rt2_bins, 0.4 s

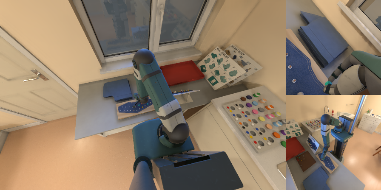R 447 140 81, 0 0 -100, 95 31 0, 2, tips 15 34 125, 16 58 126, 7 44 68. Base. Camera 6 161 933, 50 -9 -86, -19 -98 0

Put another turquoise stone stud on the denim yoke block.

0 102 162 121 129 128 155 255 129 129 128 128 129 128 128 128 127 128 128 128
